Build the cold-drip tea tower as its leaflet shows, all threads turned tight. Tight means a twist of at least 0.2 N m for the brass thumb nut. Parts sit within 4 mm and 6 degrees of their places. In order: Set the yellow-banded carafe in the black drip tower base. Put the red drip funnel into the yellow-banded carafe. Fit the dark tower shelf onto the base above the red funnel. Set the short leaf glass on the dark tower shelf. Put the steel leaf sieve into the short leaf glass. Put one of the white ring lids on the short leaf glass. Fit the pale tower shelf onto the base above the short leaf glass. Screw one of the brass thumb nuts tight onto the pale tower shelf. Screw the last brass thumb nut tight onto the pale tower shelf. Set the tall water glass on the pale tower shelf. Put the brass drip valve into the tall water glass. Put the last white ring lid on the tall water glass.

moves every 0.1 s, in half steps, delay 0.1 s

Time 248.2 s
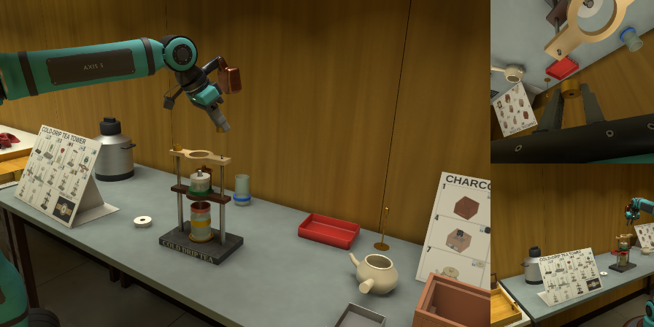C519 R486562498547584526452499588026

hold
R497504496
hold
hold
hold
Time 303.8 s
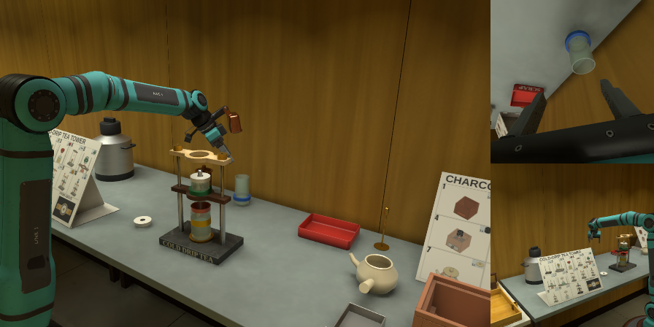C519 R487608576555583511480500598080

R509566521503482497500
R505540510
R503518503
hold
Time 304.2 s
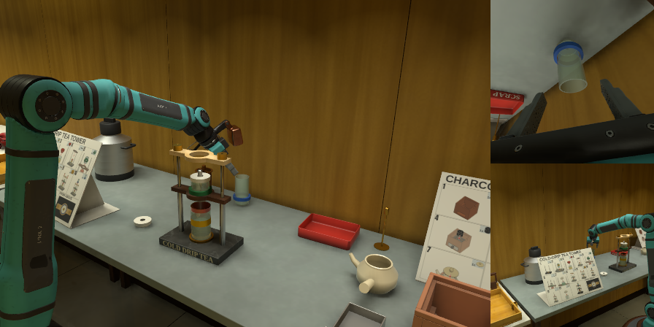C519 R489620580555582519467500594080

hold
hold
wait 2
R512516502
R526536505
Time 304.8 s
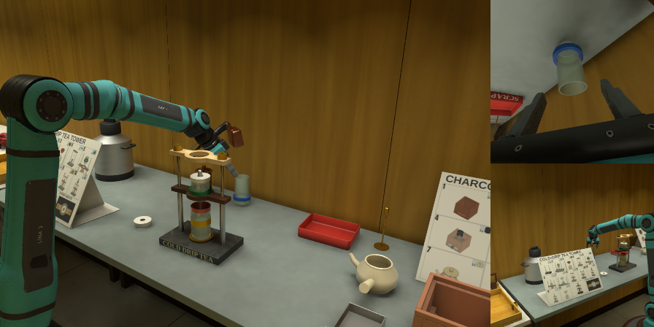C519 R489621581554582519467500594080

R537554509
R539556509
R539552509
R535550510
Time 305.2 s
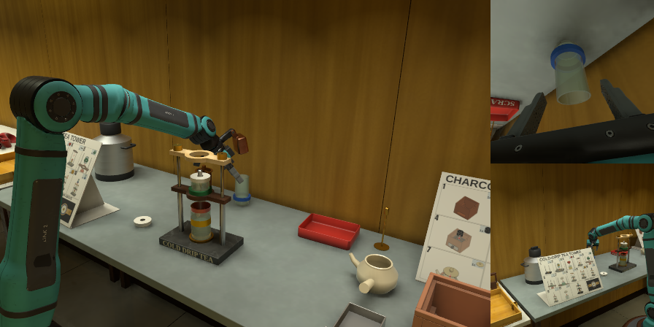C519 R495629582554582519467500594080

R526538509
R517528506
R509512503
hold
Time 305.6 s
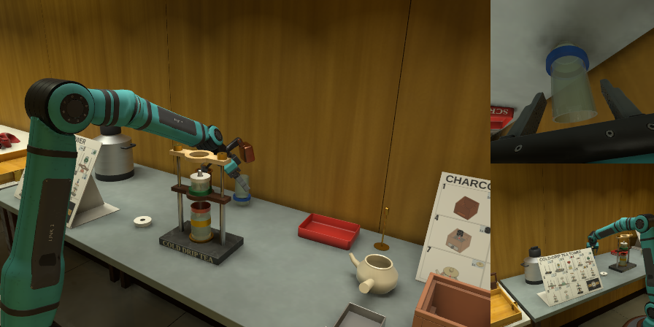C519 R500637584554582519467500594080

hold
hold
R498496499500500500460
R498496499500500500460
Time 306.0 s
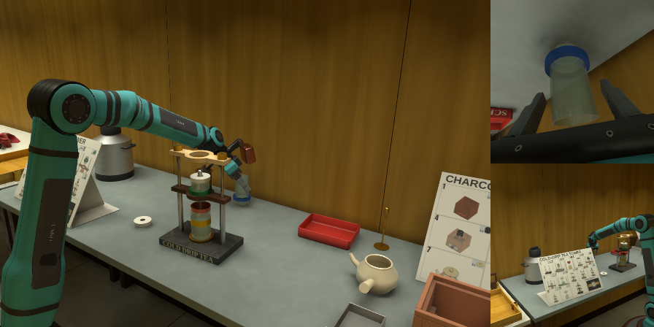C519 R501637584554582519467500594080

R499498497500500500460
R499498497500500500460
R499498497500500500490
R498498499500500500490
R498498499500500500490
hold
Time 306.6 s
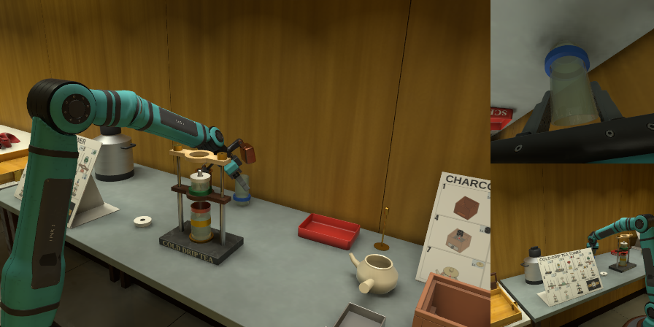C519 R501637584554582519467500594053

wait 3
R491464497
R482430492
R474396476501498498500
R470382460501496498500
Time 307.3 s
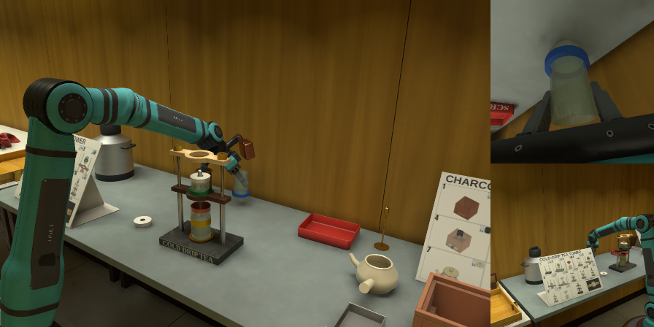C519 R500633584554582519467500594053

R469382443500492500500
R470386430500492500500
R469390422500490500500
R470394417500490500500
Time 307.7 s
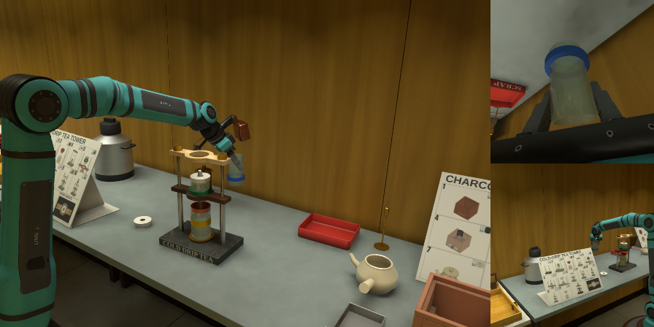C519 R494611573554582522463500593053

R469394416500488500500
R471396416500490500500
R469396416500488500500
R471396416500488500500
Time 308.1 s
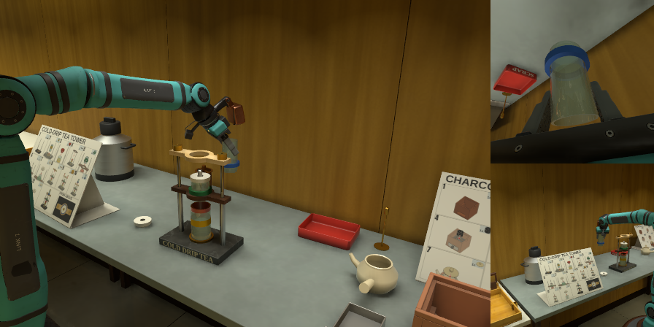C519 R489594559552582525457500590053

R471396414500488500500
R471396413500488500500
R469400410500488500500
R465404407500490500500
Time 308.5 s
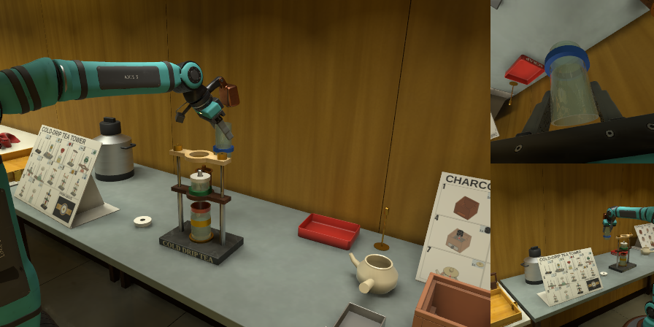C519 R485576545550582529450499587053

R463410402500490500500
R459418398500492500500
R456426392498492499500
R455438390498492499500
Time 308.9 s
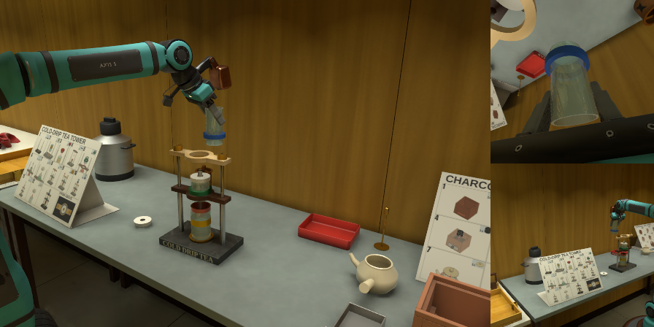C519 R478561528548582532445499584053

R455466394
R458498401500494500500
R470526431
R483540458
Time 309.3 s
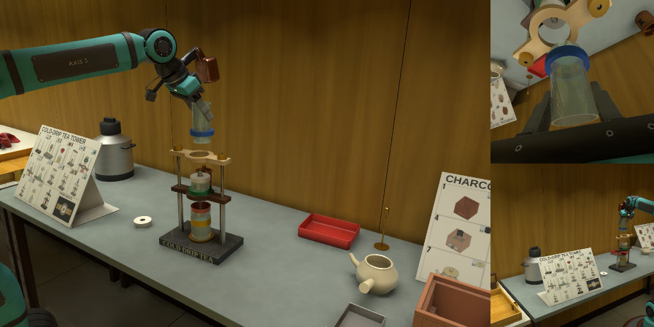C519 R471557510547582534442500581053

R493534483
R497518493
hold
hold
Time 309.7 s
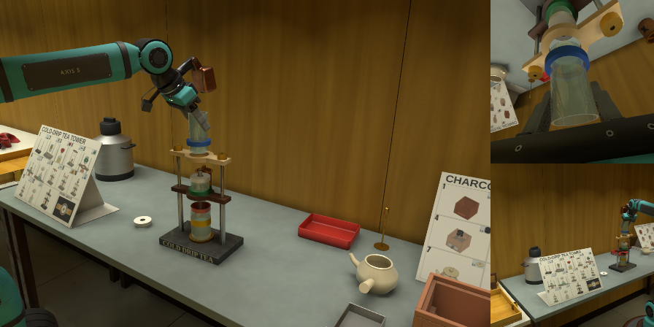C519 R470562507547582534441500581053

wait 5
R501500498
R501504498
R500508500
R498510499
R498510499
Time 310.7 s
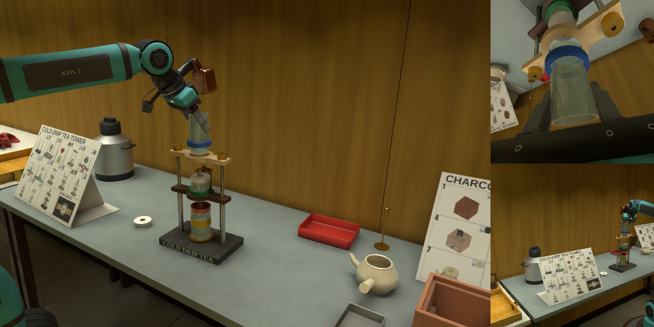C519 R470563507547582534441500581053

R498510499
R500510497
R500510497
R500510497
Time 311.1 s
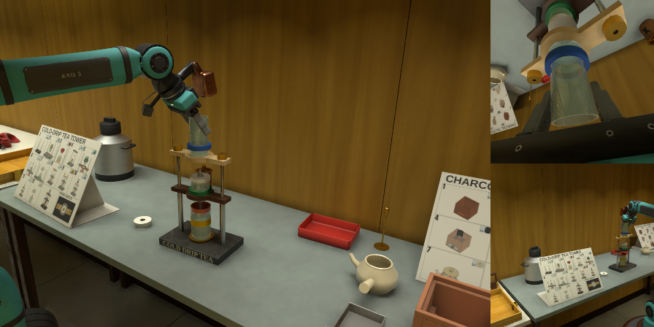C519 R470565507547582534441500581053

R498510499
R498510499
R498510499
R498510499
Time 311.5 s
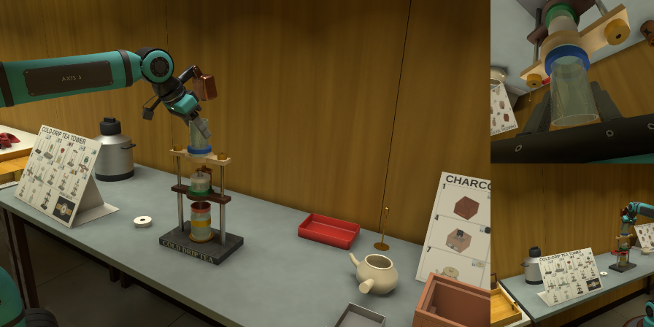C519 R470568507547582534441500581053

R500510497
R500508497
hold
hold
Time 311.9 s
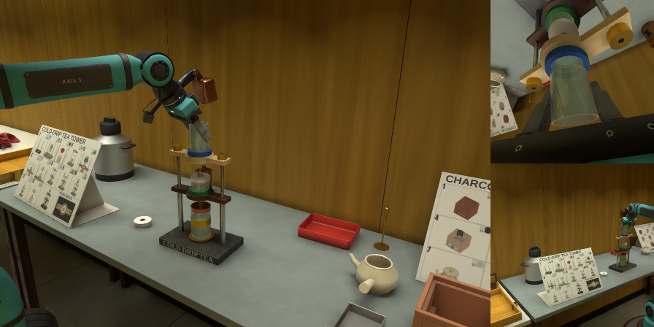C519 R470570507547582534441500581053

R498500499
hold
hold
R500498497
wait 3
R498498499500500500517
hold
hold
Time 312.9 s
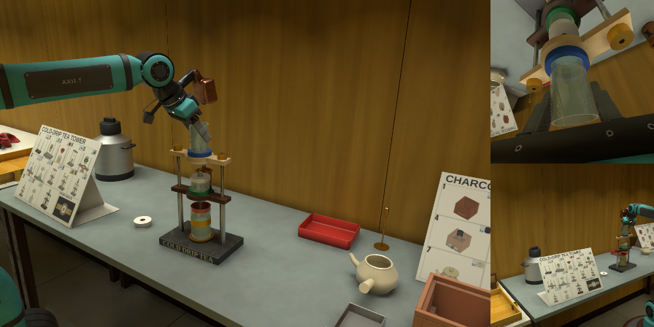C519 R470570507547582534441500581057

hold
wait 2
R498464496
R504432495
R533418489500502500500
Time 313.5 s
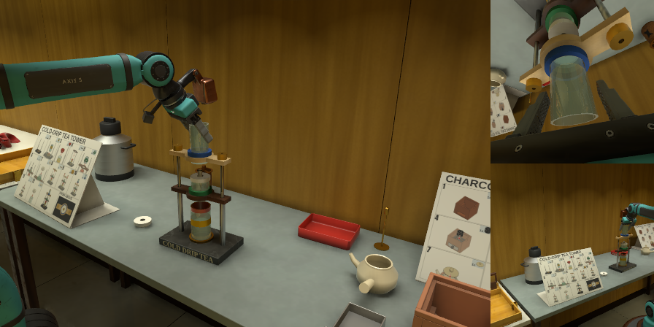C519 R470569507546582534441500581070

R569430483498506503500
R605460477496510505500
R626486474495512507500
R636508474497512505500
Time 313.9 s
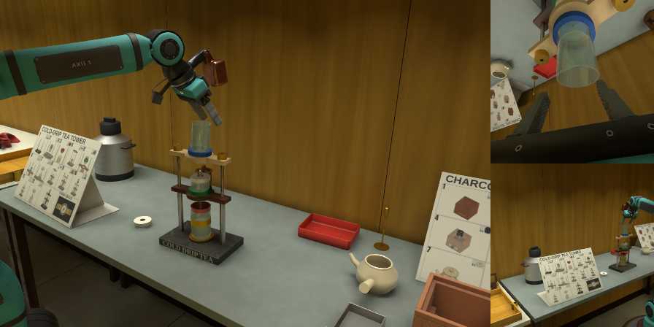C519 R480557505546583532444500583070

R637522477497510505500
R637532482497510505500
R634540488497510505500
R632546493495510504500
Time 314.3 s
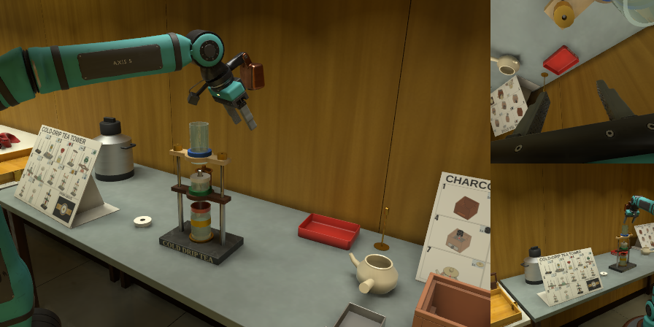C519 R500559502545585528448499586070

R629550496496510502470
R627556497496510503500
R625558499498510504500
R624560499498510504500
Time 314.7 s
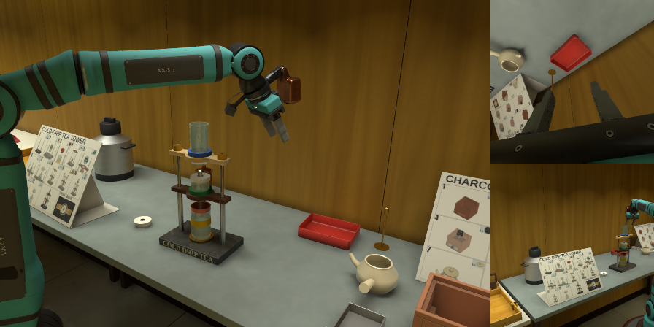C519 R527569501543587523454500589042

R623562501498510504500
R622562501498510504500
R622562499498510504500
R621564499497510503500
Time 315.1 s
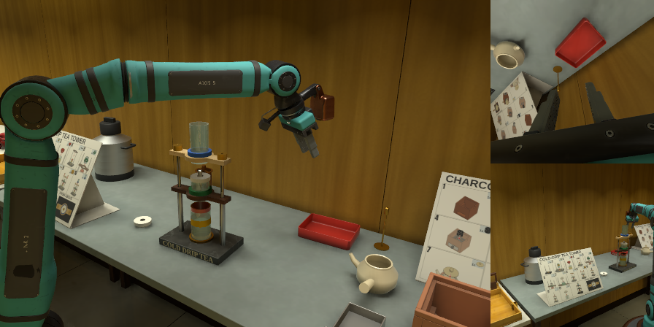C519 R549580501542589519459499591040

R620566499497510503500
R621566500498510504500
R620568500499510504500
R618570504499508502500
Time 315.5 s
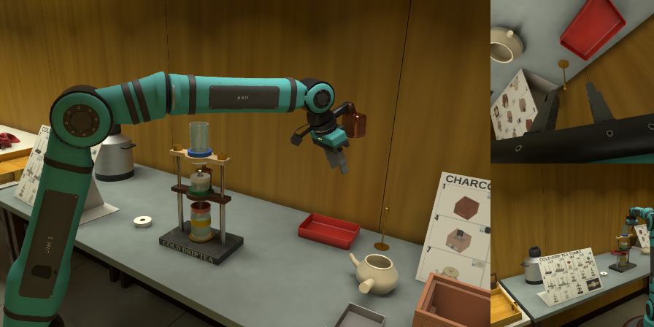C519 R570592501540590515465500594040

R616572508499508502500
R611570510499508502500
R604570511
R582560511
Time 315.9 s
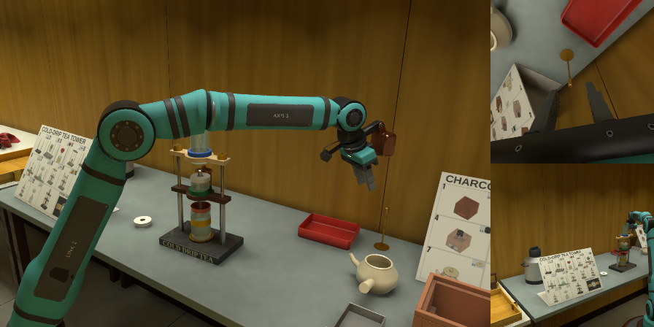C519 R591604502539591513470499595040

R560546510
R534524506
hold
hold
